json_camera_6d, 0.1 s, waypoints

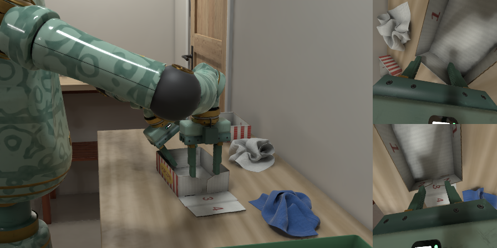R 43 109 1098, 0 97 25, 95 -8 30, 49. L -9 78 1274, 46 73 50, -73 63 -26, 66. Base. Camera 443, 1 -97 -25
{"right": {"position": [0.043, 0.109, 1.098], "rotation": [-0.311, -0.236, 0.920, 0.950, -0.076, 0.302], "gripper": 0.049}, "left": {"position": [-0.009, 0.078, 1.274], "rotation": [0.504, 0.242, -0.829, -0.729, 0.634, -0.258], "gripper": 0.066}, "base": [0.000, 0.000, 0.000]}

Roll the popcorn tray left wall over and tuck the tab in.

{"right": {"position": [0.042, 0.119, 1.099], "rotation": [-0.319, -0.242, 0.916, 0.948, -0.068, 0.312], "gripper": 0.051}, "left": {"position": [-0.011, 0.081, 1.279], "rotation": [0.433, 0.310, -0.846, -0.766, 0.621, -0.165], "gripper": 0.069}, "base": [0.000, 0.000, 0.000]}
